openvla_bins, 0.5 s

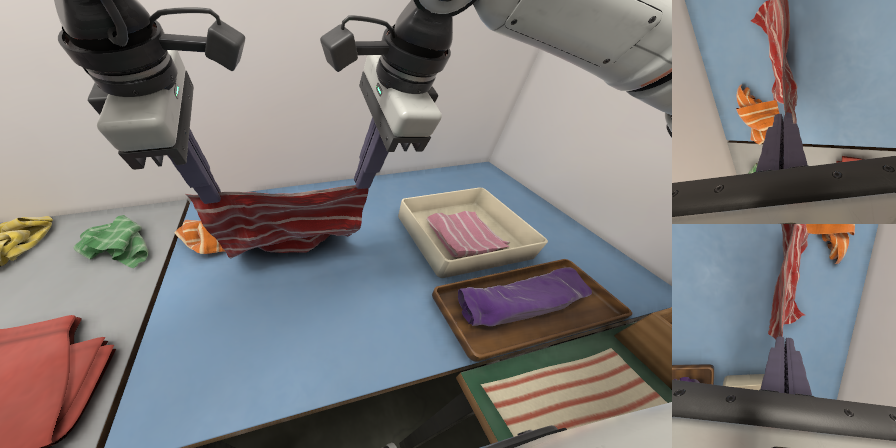R 46 -76 408, -17 52 84, -20 -85 48, 2. L -188 -48 361, -7 51 86, 23 85 -48, 2. Base. Head -15 42. Camera 438, 0 -74 -67

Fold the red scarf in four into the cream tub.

140 186 105 111 131 124 0 140 186 105 112 130 125 0 128 128 128 128 128
